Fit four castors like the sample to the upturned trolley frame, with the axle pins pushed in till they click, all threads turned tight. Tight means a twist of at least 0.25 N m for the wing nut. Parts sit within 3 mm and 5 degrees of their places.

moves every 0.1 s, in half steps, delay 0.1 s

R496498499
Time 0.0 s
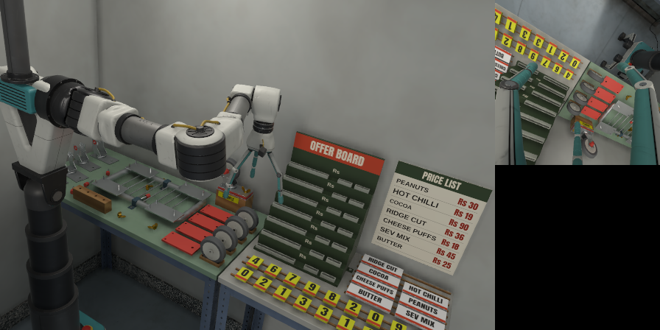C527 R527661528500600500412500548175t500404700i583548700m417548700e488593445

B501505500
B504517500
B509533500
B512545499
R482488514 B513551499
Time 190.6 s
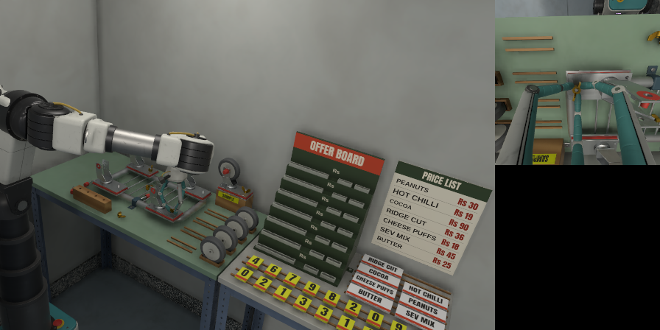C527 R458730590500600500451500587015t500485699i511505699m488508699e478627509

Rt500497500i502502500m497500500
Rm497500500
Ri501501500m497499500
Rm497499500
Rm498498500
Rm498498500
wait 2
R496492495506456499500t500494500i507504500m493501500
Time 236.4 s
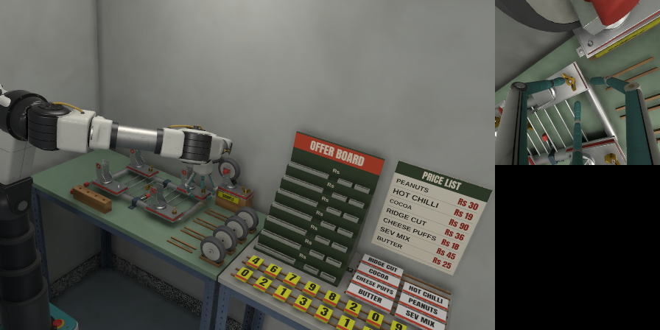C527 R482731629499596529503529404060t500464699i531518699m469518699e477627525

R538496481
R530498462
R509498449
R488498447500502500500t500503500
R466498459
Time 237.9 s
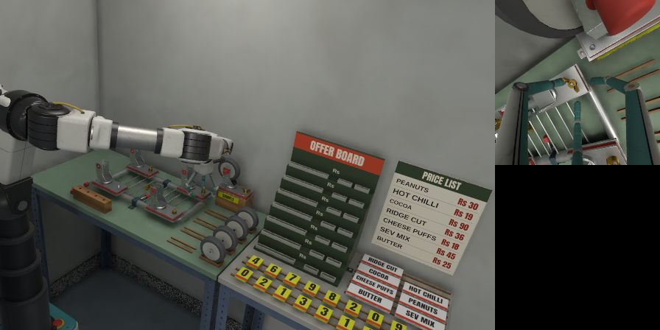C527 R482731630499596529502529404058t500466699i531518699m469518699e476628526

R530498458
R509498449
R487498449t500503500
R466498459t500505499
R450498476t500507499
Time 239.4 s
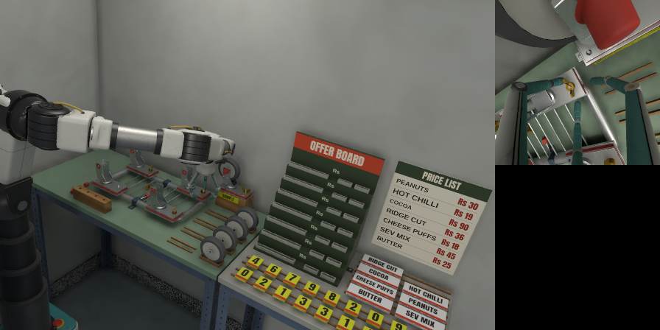C527 R485731630499596529502529404061t500462700i531518699m469518699e476628526

R511498450
R488498447t500503500
R466498459t500505499
R451498475t500507499
R446498498t500507499
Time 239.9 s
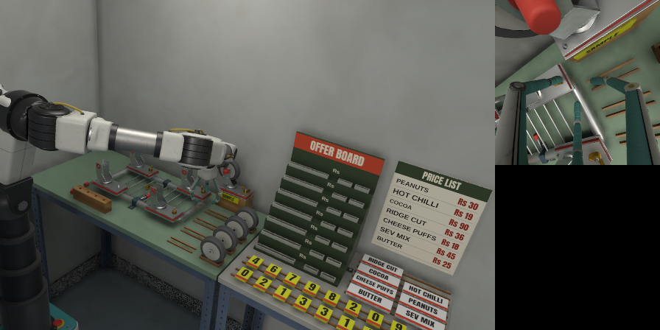C527 R486732621500596530502530405063t500458700i531518699m469518699e478627518

R446498521t500506499
R458496541t500504499
R479496552
R503496551t500498500
R522496543t500494501
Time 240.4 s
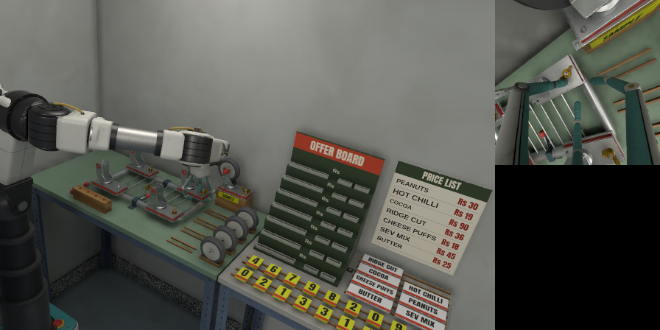C527 R479732626500596529502529404055t500471698i531518699m469518699e477627521

R538496527t500492501
R548496504t500492501
R543496480t500494501
R532496459
R511496450t500500501
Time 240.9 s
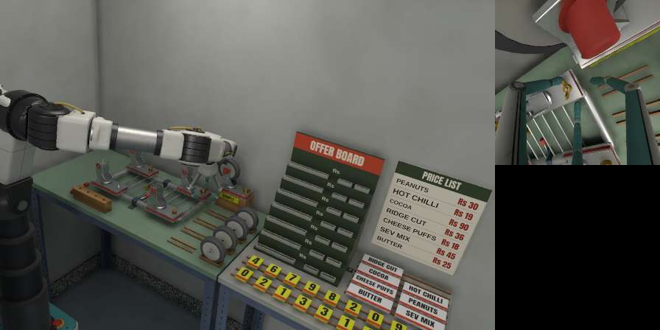C527 R486732628499596529502529404062t500460700i531518699m469518699e476629525

R489498449t500503500
R468498460t500505500e505488464
R453498476t500507499
R446496498t500508499
R447498519t500507499
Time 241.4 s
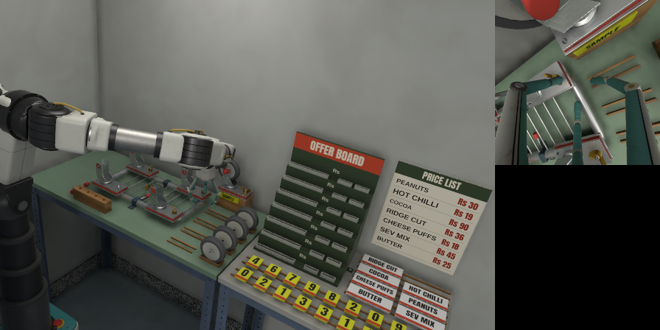C527 R484732620500596530502530404061t500461700i531518699m469518699e478627517

R458498538t500505499
R480496548
R497496543t500498500
R502496530t500494501
R499484517t500492502
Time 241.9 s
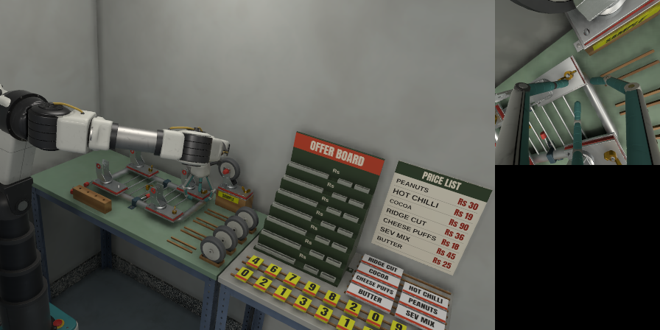C527 R479732627499596529502529404054t500473698i531518699m469518699e477628523

R498462509t500489502
R497450508t500488502
Rt500488501
Rt500492501
Rt500502500
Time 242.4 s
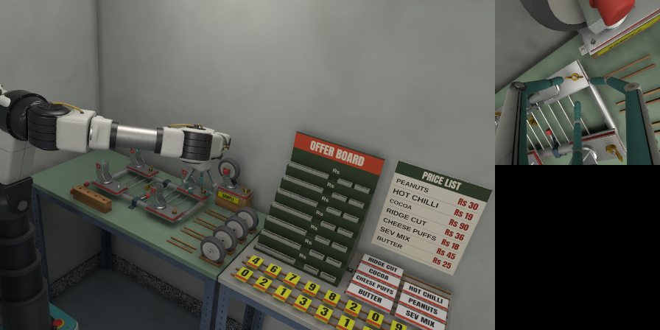C527 R479726628500596529502529404063t500459700i531518699m469518699e477626523

Rt500504500
Rt500504499
R497494500501496498500
R498486503500474490500t500501500
R501478506498446480500t500502500i498499500m502499500
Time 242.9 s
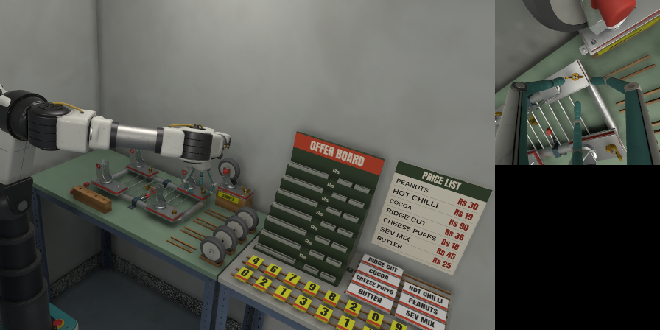C527 R479726628499596529504529405060t500464699i531518699m469518699e477626523

R501478511495416471500t500508500i493496500m507496500
R502486514493396464500t500512500i490494500m510494500e495492529
R503494515490386461500t500512500i490494500m510494500
R505498514490380461500t500501500i499500500m501500500
R505498514488380463500t500504499i494497499m506496499
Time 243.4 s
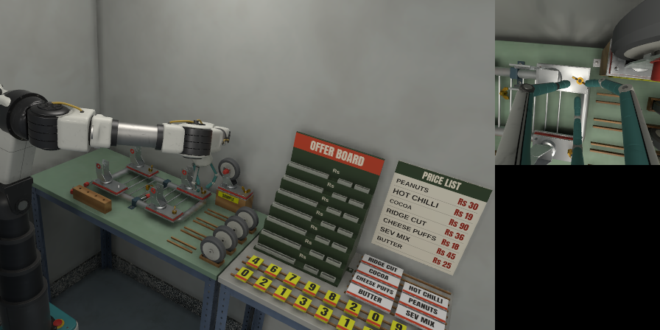C527 R481723631503597526567517428034t500477699i521512699m480512699e476624527

R505498514487378465500t500502500i499499500m502499500
R503498515487378465500t500504501i497498501m503498501
R503500515486378466500t500499500i500500501m500500501
R503500515485378468500t500505498i493496498m507496498e490494535
R503498512483384469500t500502500i498499500m501499500e491496531
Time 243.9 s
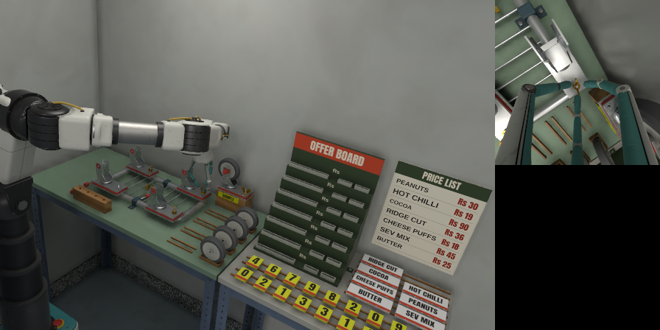C527 R482724634507597521599491507029t500479699i518510699m483510700e475624533

R501496508487418477500t500503500i497498499m503498499e493498525
R499496504t500506499i493496498m508496498
R497498500498486496500t500499501i501501501m498501501
Rt500497501
hold
